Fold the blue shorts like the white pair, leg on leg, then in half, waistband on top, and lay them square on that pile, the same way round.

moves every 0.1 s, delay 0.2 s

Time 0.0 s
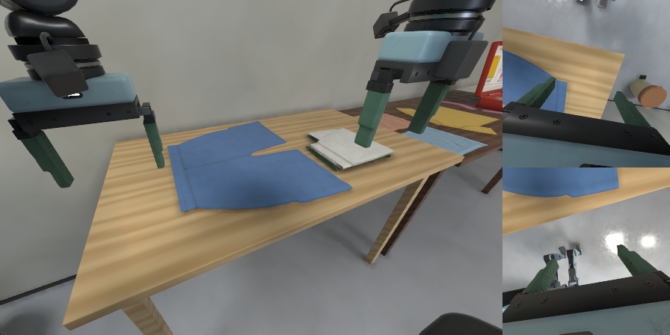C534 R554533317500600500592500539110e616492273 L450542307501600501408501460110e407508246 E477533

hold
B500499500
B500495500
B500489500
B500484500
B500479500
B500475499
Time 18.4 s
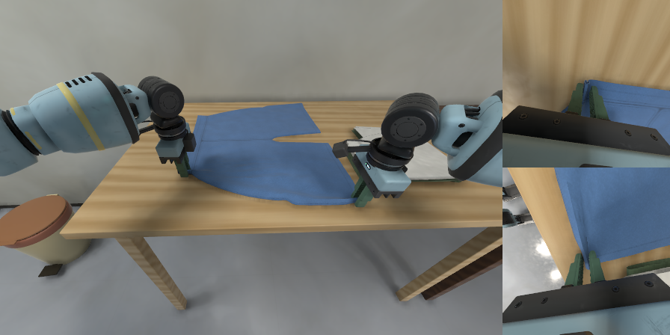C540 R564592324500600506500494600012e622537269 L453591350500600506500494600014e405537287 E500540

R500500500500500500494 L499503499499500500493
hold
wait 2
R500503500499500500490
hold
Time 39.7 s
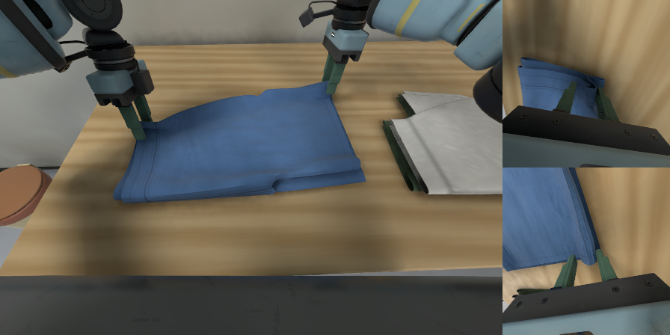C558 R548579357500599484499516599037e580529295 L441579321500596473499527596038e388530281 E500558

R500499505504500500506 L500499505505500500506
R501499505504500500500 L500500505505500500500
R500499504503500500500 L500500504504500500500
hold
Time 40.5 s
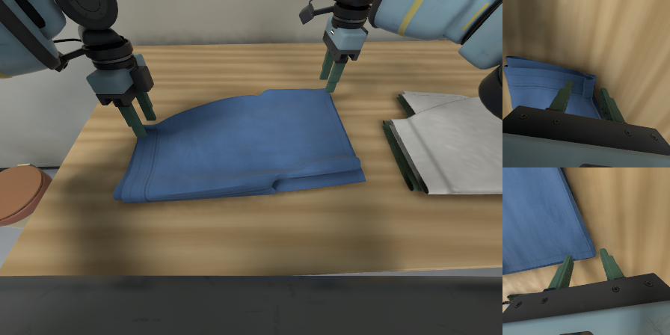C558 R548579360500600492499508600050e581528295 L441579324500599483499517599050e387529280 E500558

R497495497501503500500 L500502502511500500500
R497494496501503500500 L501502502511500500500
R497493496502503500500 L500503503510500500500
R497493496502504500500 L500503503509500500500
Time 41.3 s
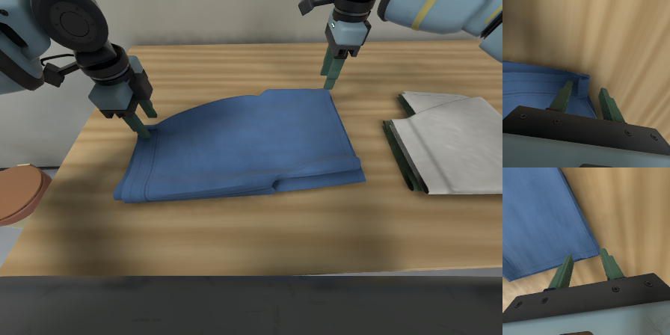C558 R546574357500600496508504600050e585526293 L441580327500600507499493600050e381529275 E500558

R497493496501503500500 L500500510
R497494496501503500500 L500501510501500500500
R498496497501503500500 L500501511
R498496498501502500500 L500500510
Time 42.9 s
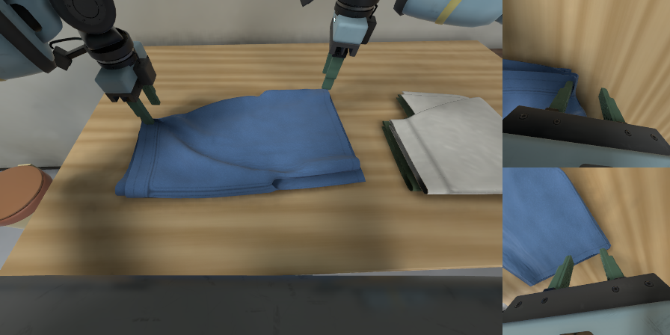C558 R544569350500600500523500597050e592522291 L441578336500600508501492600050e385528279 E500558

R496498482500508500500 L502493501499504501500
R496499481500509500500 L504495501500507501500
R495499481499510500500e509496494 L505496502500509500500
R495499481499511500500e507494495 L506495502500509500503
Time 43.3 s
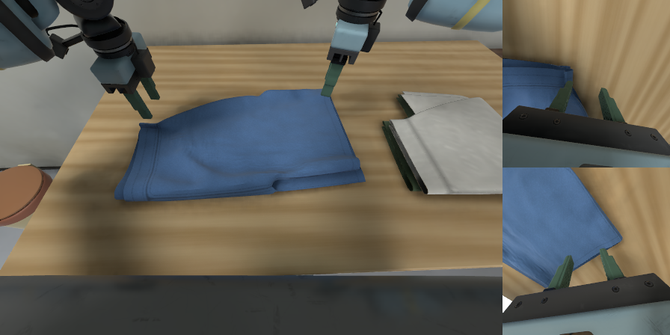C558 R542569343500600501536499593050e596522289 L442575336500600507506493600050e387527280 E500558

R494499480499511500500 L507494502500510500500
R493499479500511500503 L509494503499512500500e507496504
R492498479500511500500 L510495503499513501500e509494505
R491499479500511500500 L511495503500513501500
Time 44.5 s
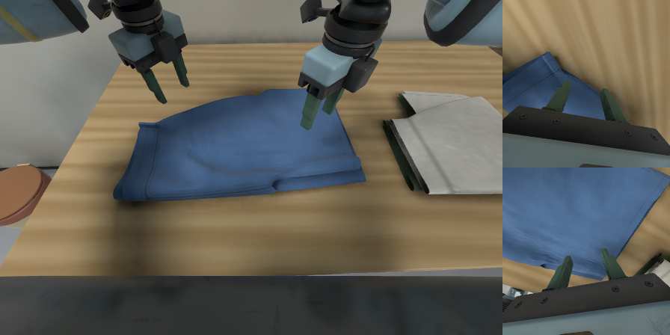C558 R530567316500600501578500563053e602517285 L458568340501600504561496579056e399524287 E500558

R485500482500512500500 L522498504500516500500
R484501483500512500500 L523499504500516500500
R483500484500511501500 L524499505499515500500e523496507
R483501485500511501500 L524499505499515501503
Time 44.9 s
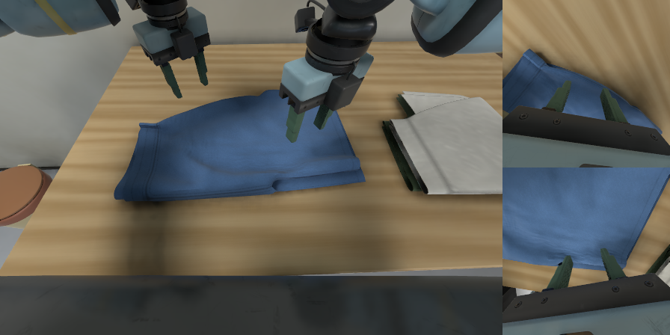C558 R523567308500600500588500547053e598514286 L467567342501600503579497562056e408524291 E500558

R483501485499511500500 L525499505500515501500
R483500486499510500500 L525500505500515500500
R483500487500510500500 L525501505500514500500
R484501488500510500500 L525501505500513500500
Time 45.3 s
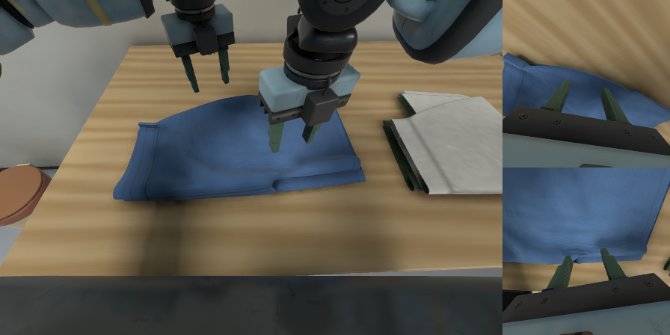C558 R516567301500600500595500532053e593512287 L478566344501600501591499542059e419522294 E500558

R484501489500509500500 L524502504500513500500
R484501490500508500500e486493502 L523502504499512500500
R485501491500508500500e487492501 L522502504500511501500
R487501491500507500503 L521502504500510501500
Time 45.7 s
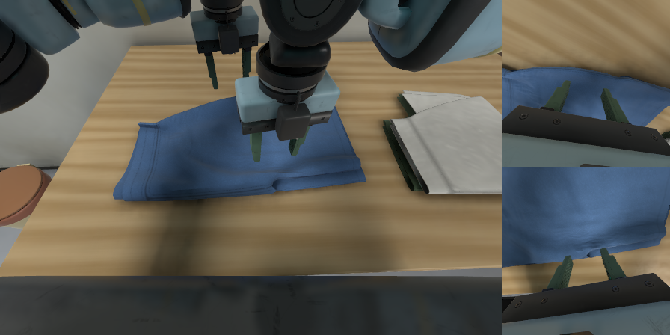C558 R509567296500600500598500518053e586510289 L489567346501600501597499522059e430523296 E500558

R488501492500506501500 L518502503500509500500
R489500494500505501500 L515501503500507500500
R493500496500503500500 L509500502500504500500
R498500499
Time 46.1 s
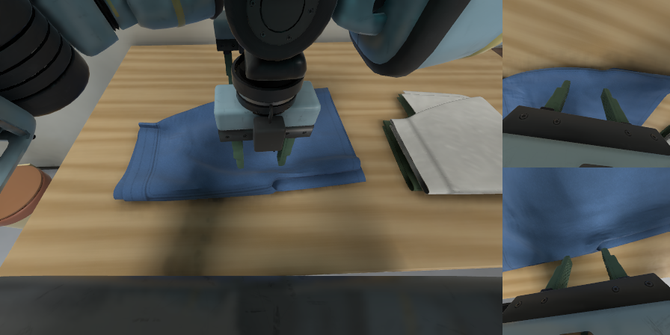C558 R503568292500600500600500507056e581507289 L497568348500600500600500508059e441524296 E500558

L500500500
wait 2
R500501500 L500501500
Re500497500 Le500496499
hold
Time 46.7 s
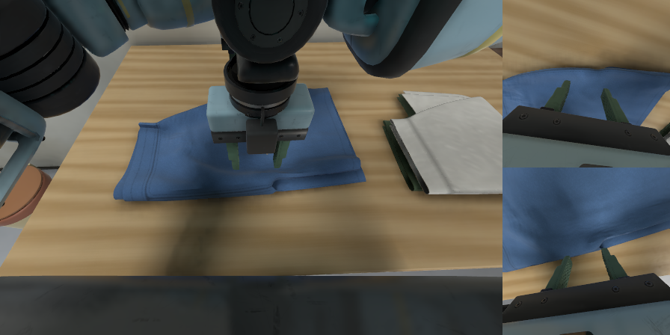C558 R502568291500600500600500506056e579507290 L499568348500600500600500506059e444524296 E500558

Re499494500 Le501493498
Re499493500 L500503500e501493498
Re499490499 Le501491498
R500502500e499492500 Le501494498
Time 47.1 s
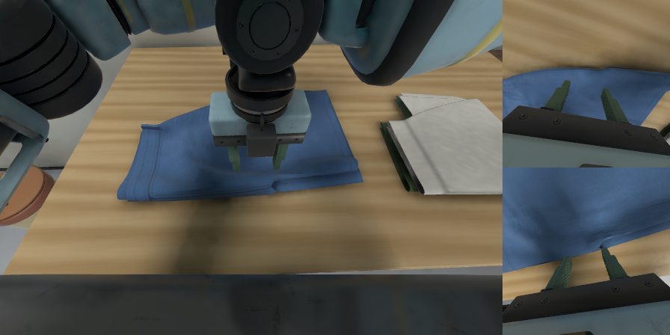C558 R502571292500600500600500506056e579509291 L499571349500600500600500506059e445526296 E500558

Re499490500 Le501492498
Re498490500 Le501491498
Re499491500 Le501492498
Re499491500 Le502492498
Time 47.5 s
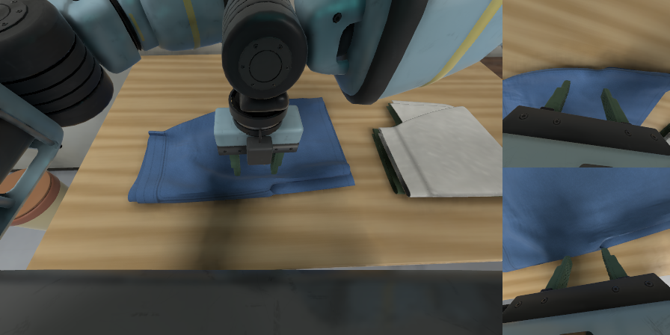C558 R502579295500600500600500506056e578512293 L499579352500600500600500506059e445530297 E500558

Re499490500 L500500500e502492498
Re498491500 Le502492498
Re498492500 L500500500e502492498
Re499492500 Le502493498
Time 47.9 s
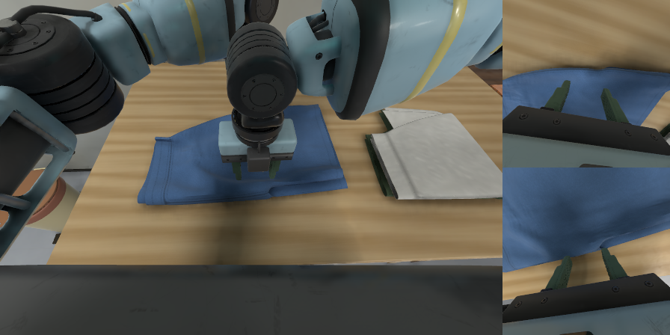C558 R502587297500600500600500506056e578516295 L499587354500600500600500506059e446534298 E500558

R500499501e499492500 L500499500e502493498
Re498491500 Le502493497
Re498491500 Le503492497
R500500500 L501500500
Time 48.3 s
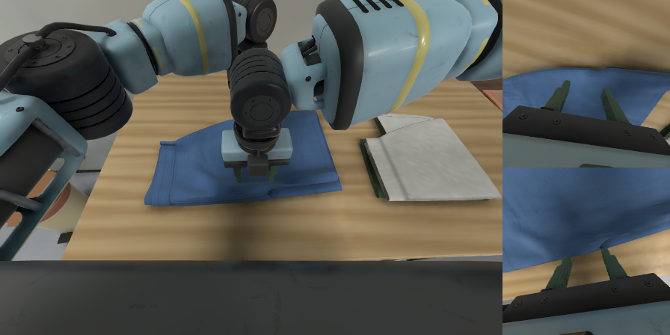C558 R502594299500600500600500506056e577519296 L499594355500600500600500506059e447537299 E500558

hold
hold
hold
hold
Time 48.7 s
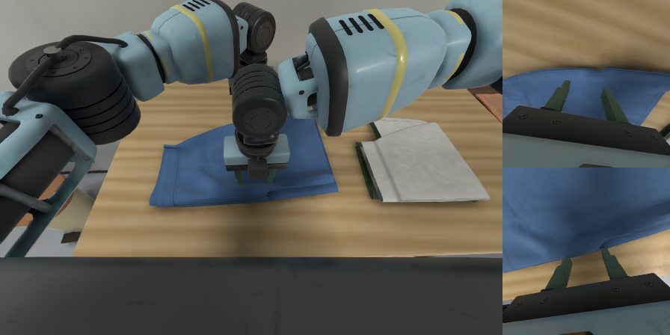C558 R502598300500600500600500506056e576522298 L499598357500600500600500506059e448540300 E500558

hold
hold
R499500499 L499499499 B500499500
R497500499 L497499499 B500497500
R495500499 L495500499 B501495500
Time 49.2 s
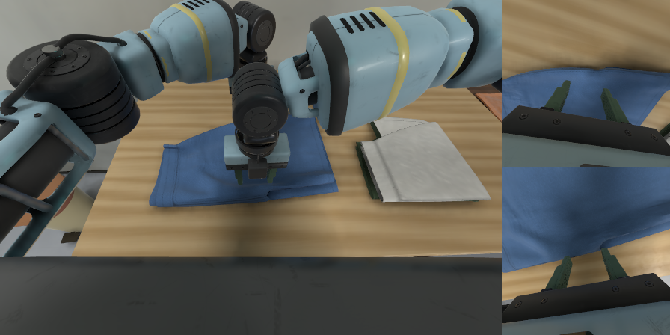C558 R502598300500600500600500506056e576521297 L499598357500600500600500506059e448540300 E500558

R494499499 L494500498 B502494500
R492500498 L492500498 B502492500
R489500498 L489500498 B502490500
R488500497 L488499497 B503488500
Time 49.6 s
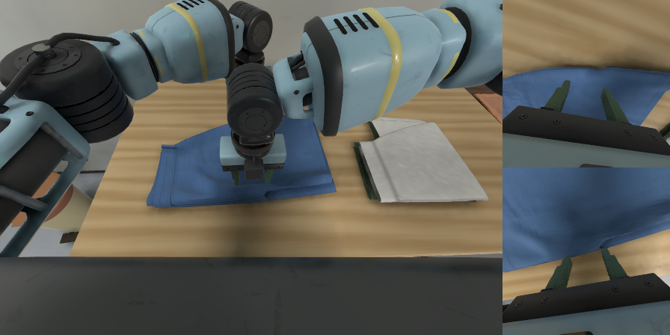C558 R500598299500600500600500506056e574521298 L497598356500600500600500506059e445540300 E500558

R488499497 L488499497 B503487500
R486500497 L487500498 B503487500
R485500497 L485500497 B503486500
R484500496 L484500496 B504485500
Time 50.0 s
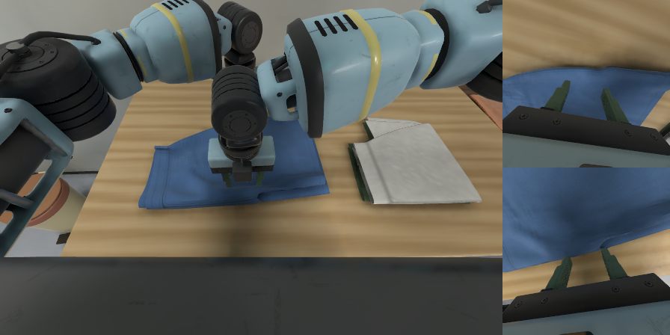C558 R495598298500600500600500506056e569522298 L492598355500600500600500506059e438539300 E500558

R485500496 L485500496 B504485500
R485500497e485499500 L485500497 B504485499
R484500497e483497499 L484500496 B504485499
R485500496 L485500496 B503485500
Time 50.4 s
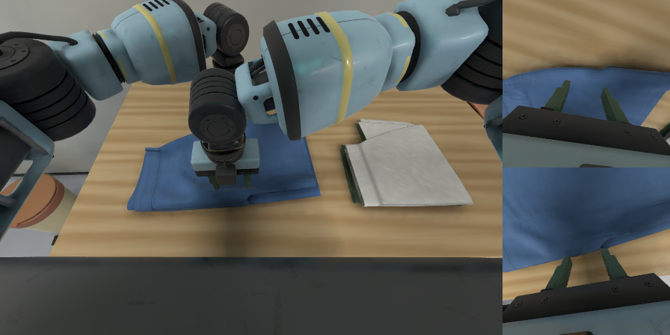C558 R488598296500600500600500506056e563523299 L485598353500600500600500506059e430539300 E500558

R487500496 L486501497 B503486500
R487498497 L487498498 B503487500
R488500498 L488500497 B503488500
R490501497 L490501497 B502490500
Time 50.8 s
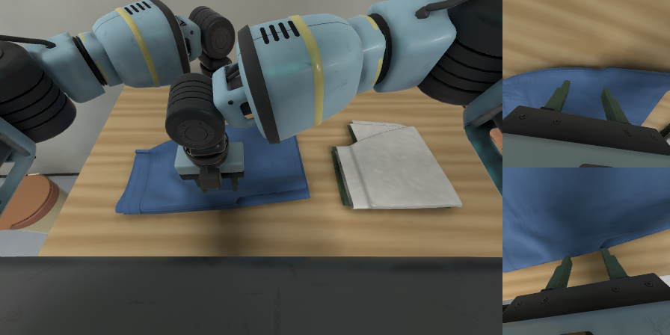C558 R482598295500600500600500506056e556523299 L479598352500600500600500506059e423540299 E500558

R491500498 L492500498 B502492500
R493499498 L493500498e493495498 B502494500
R495500499 L494500499e494496498 B501495500
R497500500
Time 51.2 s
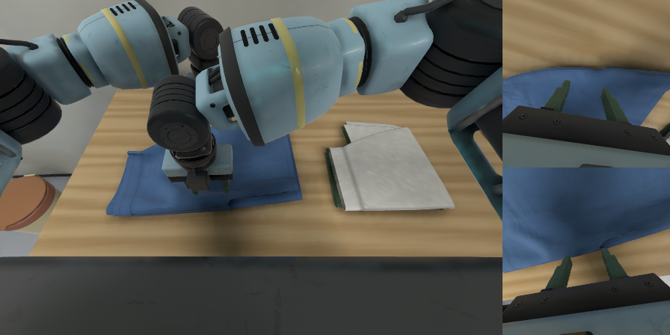C558 R477598294500600500600500506056e552523298 L474598351500600500600500506059e418540298 E500558

B500499500
hold
L499500500
hold
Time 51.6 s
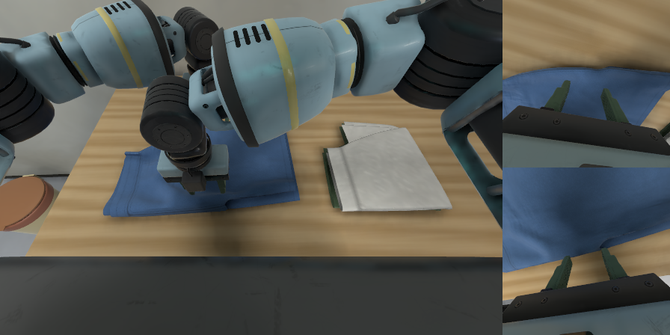C558 R476598294500600500600500506056e550524298 L473598351500600500600500506059e417539298 E500558

hold
L500500500
R500503500 L500503500
R500507500 L500506500
R501509499 L501509500
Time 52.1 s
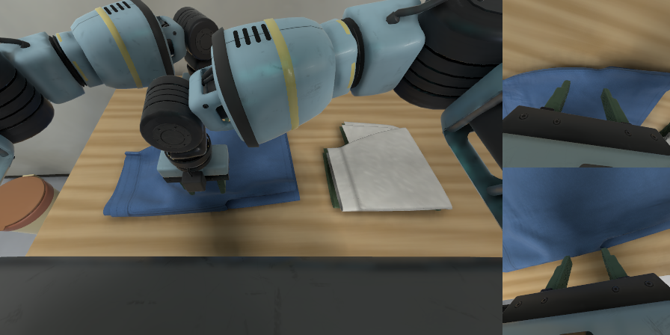C558 R476598294500600500600500506056e551524298 L473599351500600500600500506059e417539298 E500558

R501510500 L501510501
R501511500 L501512501
R501512499 L500512501
R501512499 L501512500
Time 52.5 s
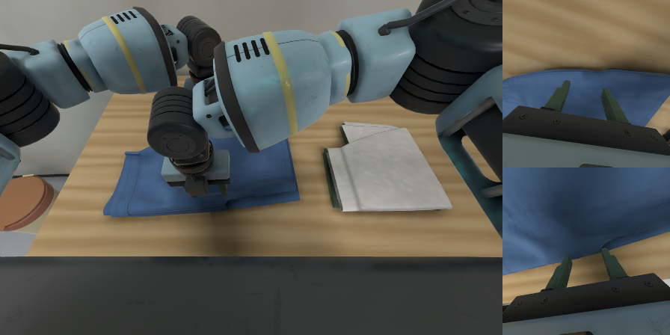C558 R476602293500600500600500506056e550526298 L473602351500600500600500506059e418541298 E500558

R500512500 L501512500
R500512500 L501511501
R501511499 L500510501
R501509500 L501509500
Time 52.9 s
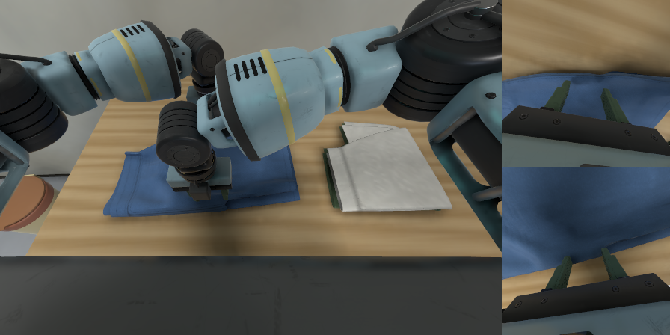C558 R476608293500600500600500506056e550529299 L473608351500600500600500506059e418544298 E500558

R501507500 L501507500
L500504501
hold
R500500500
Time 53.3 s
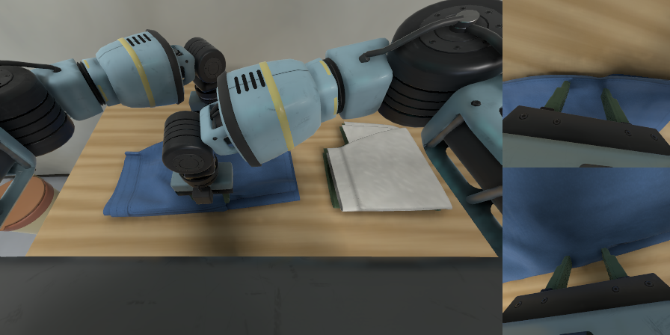C558 R477612293500600500600500506056e550531299 L474611351500600500600500506059e419546298 E500558

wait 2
R500502500 L500501500
R500503500 L500502500
R500504499 L500504500
R500505499 L500505500
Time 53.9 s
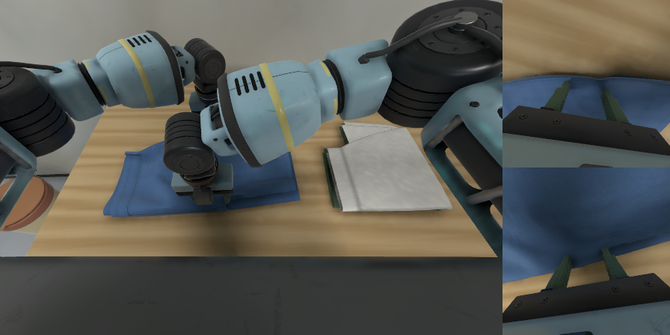C558 R477612293500600500600500506056e550532299 L474612351500600500600500506059e419546298 E500558

R500505500 L500505499
R500505500e496499499 L500505499
R500505500e496499499 L500505500
R500504500e499500500 L500504500
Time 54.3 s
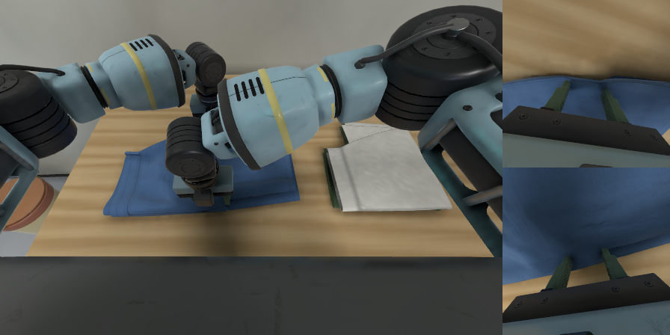C558 R476614293500600500600500506056e549533299 L474613351500600500600500506059e419547298 E500558

Re501504501
hold
hold
hold
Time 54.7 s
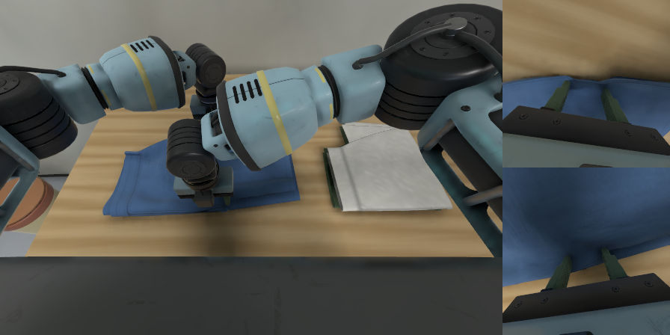C558 R476615293500600500600500506056e549532299 L474614351500600500600500506058e419548298 E500558

hold
R500502499500500500497 L500503500500500500497
R500502499500500500492 L500503500500500500490
L499502500499500500495
R500502500 L499502500499500500503
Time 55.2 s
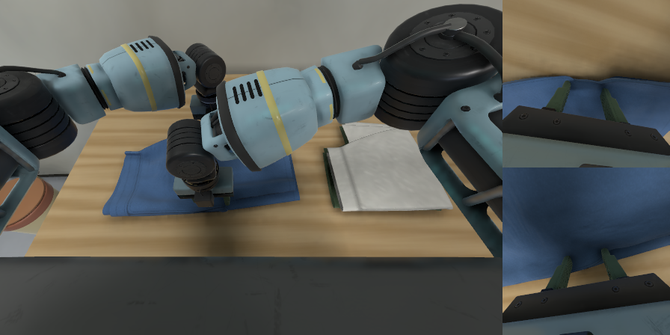C558 R476615293500600501600500506049e549533299 L474614351500600500600500506050e419548298 E500558

Le501497500
R500502500499500500496 L500502500500500500494
hold
R500502500500500500500 L500503500500500500493
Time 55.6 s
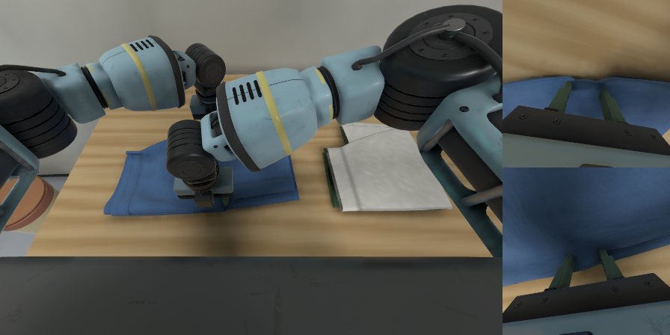C558 R476615293500600500600500506044e549533299 L474614351500600500600500506052e419547298 E500558

L500502500500500500504
hold
hold
R500502500500500500494 L499502500500500501495
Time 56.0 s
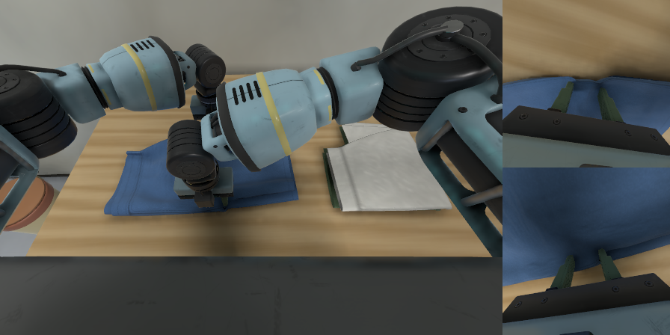C558 R476615293500600500600500506044e549533299 L474614351501600500600499506046e419547298 E500558

hold
hold
hold
R500502500500500500494 L499502500500500500494
hold
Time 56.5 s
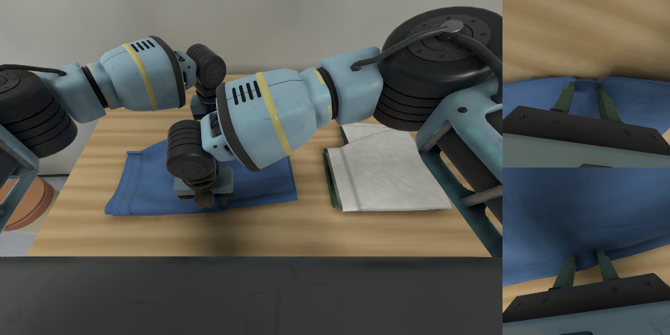C558 R476615293500600500600500506039e549533299 L474614351500600500600500506042e420547298 E500558

hold
R500502500500500500495 L500502500500500500494
hold
hold
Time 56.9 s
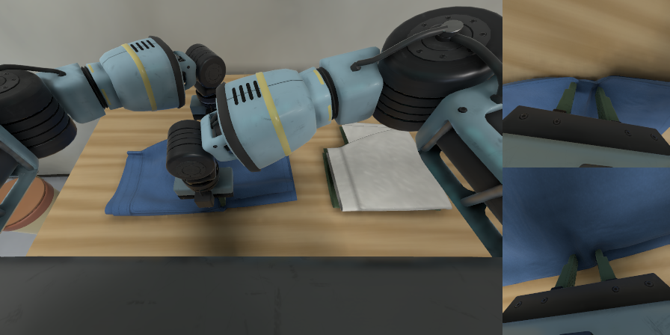C558 R476615293500600500600500506034e549533299 L474614351500600500600500506036e419547298 E500558

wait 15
R500501501500500500494 L499502500500500500492
hold
R500502500500500500494
hold
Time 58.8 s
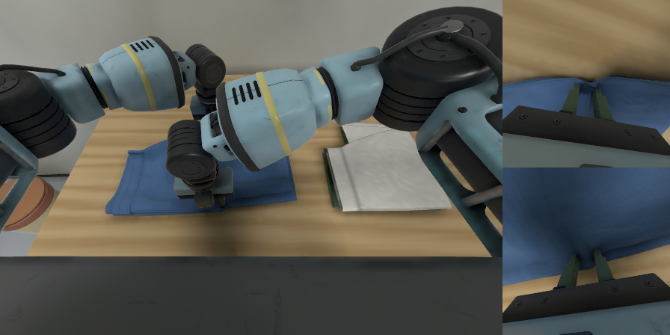C558 R476615293500600500600500506029e549533299 L474614351500600500600500506024e419547298 E500558

R500501500500500500494 L500502500499500500495
hold
hold
hold
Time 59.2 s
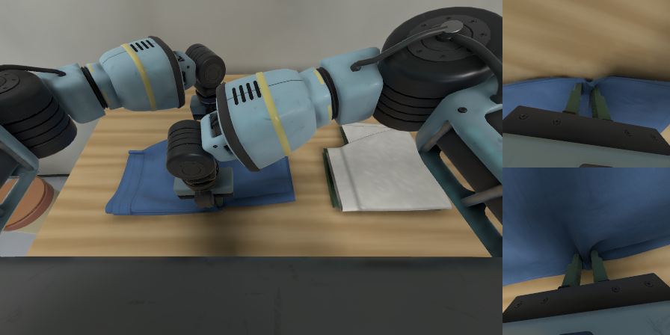C558 R476615293500600500600500506019e549533299 L474614351500600500600500506019e419547298 E500558

R500502500500500500494 L499502500500500501494
hold
L500502500500500500500
hold
R500501500500500500493 L499502500500500500493
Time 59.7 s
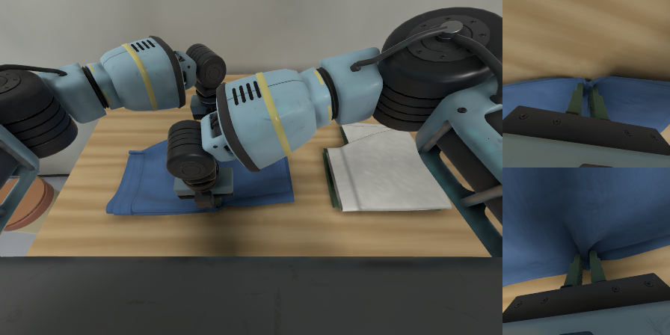C558 R476616293500600500600500506014e549533299 L474614351500600500600500506014e420547298 E500558

R500501500500500500493 L499502500500500500493
R500501501500500500495 L499502500500500500495
R501501500500500500495 L500502500500500500495
R501502500 L500502500500500500495
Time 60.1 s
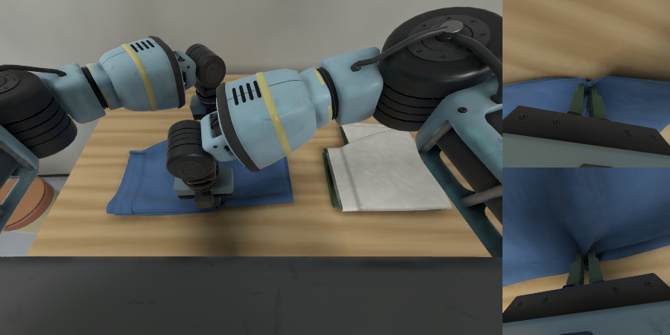C558 R476615293500600500600500506004e549533299 L474614351500600500600500506010e419547298 E500558

hold
hold
R501502500500500500490
hold
hold
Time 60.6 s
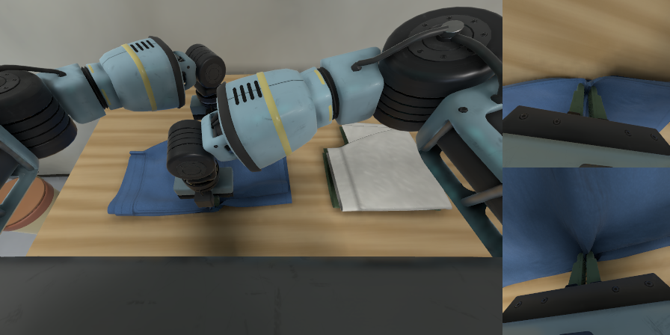C558 R476615293500600500600500506003e549533299 L474614351500600500600500506010e419547298 E500558

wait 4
R501499500 L499500500
R501497500 L499497500
R500495500 L500494500
R500492500 L500492500
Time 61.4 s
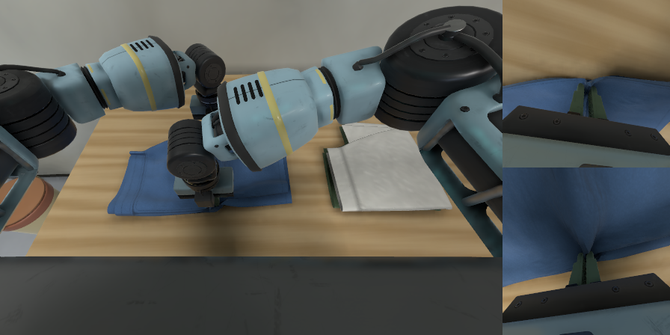C558 R476615293499600500600501506003e549533299 L474614351500600500600500506010e419547298 E500558

R500490500 L500491500
R500490500 L500490500
R500491500 L500490500
R500490500 L500490500
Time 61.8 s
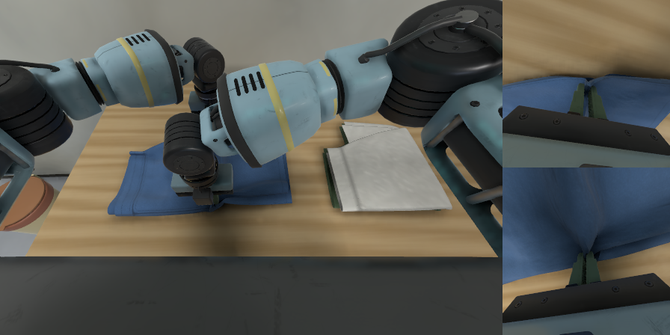C558 R476611293500600500600500506003e550531299 L474611351500600500600500506010e419546298 E500558

R500489500 L500490500
R500490500 L500491499
R500491500 L500491499
R500492500 L500491500
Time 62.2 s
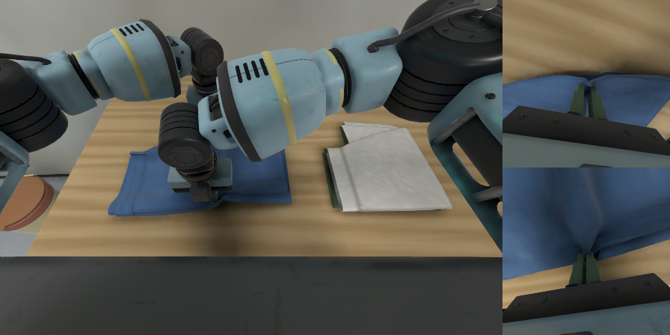C558 R476607293500600500600500506003e550529299 L474606351500600500600500506010e418544298 E500558

R500493499e499494500 L500493500
R500494499e499494499 L500495500
Re499497499 L500497500
hold
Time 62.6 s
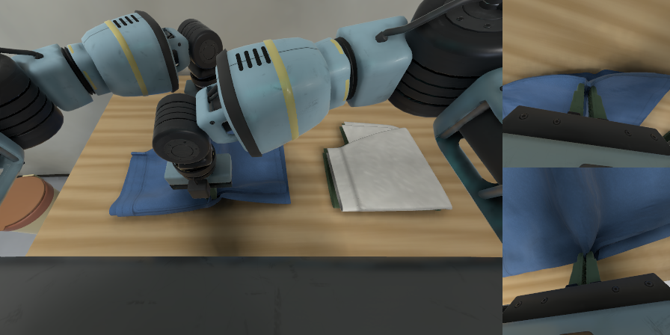C558 R476604293500600500600500506003e551527299 L474603351500600500600500506010e418542298 E500558

hold
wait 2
L500500498
L500501496
L500503494
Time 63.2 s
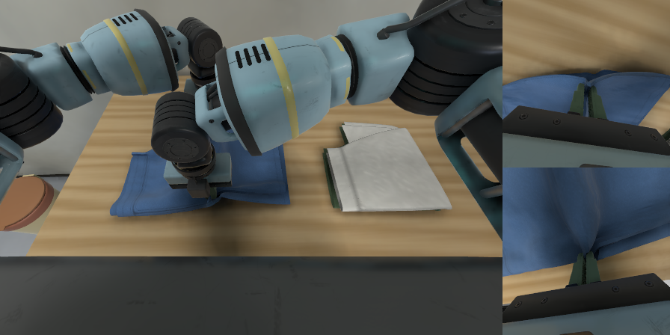C558 R476603293500600500600500506003e551526299 L474603351500600500600500506010e418542298 E500558

L500504493
L500505493
L501506493
L501507493
